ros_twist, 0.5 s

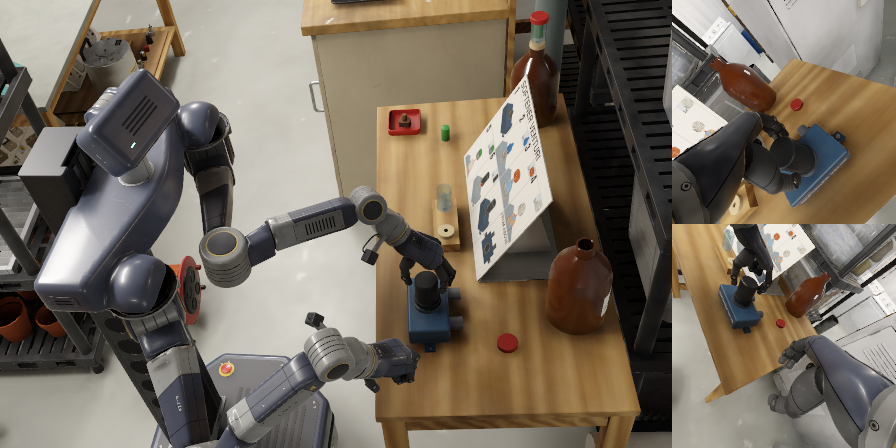R 504 -225 182, 0 -1 -100, 75 66 0, 49, tips 15 14 124, 24 79 125, 6 79 125, -10 40 66, -22 39 60. L 553 45 122, 0 -1 -100, -99 16 0, 58, tips 15 -10 125, 24 -83 125, 6 -84 126, -10 -40 66, -21 -39 60. Base. Camera 666 -978 1462, -18 65 -74, 98 13 -13

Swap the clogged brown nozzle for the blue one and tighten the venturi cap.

right_twist: {linear: {x: 0.000, y: 0.000, z: 0.000}, angular: {x: 0.00, y: 0.00, z: 0.00}}
right_gripper: {position: 0.049}
right_thumb: {thumb_x: 0.000, thumb_y: 0.000, thumb_z: 0.000}
right_index: {index_x: 0.000, index_y: 0.000, index_z: 0.000}
right_middle: {middle_x: 0.000, middle_y: 0.000, middle_z: 0.000}
right_ring: {ring_x: 0.000, ring_y: 0.000, ring_z: 0.000}
right_little: {little_x: 0.000, little_y: 0.000, little_z: 0.000}
left_twist: {linear: {x: 0.000, y: -0.001, z: 0.001}, angular: {x: -0.01, y: -0.01, z: 1.47}}
left_gripper: {position: 0.058}
left_thumb: {thumb_x: 0.000, thumb_y: 0.000, thumb_z: 0.000}
left_index: {index_x: 0.000, index_y: 0.000, index_z: 0.000}
left_middle: {middle_x: 0.000, middle_y: 0.000, middle_z: 0.000}
left_ring: {ring_x: 0.000, ring_y: 0.000, ring_z: 0.000}
left_little: {little_x: 0.000, little_y: 0.000, little_z: 0.000}
cmd_vel: {linear: {x: 0.000, y: 0.000}, angular: {z: 0.000}}
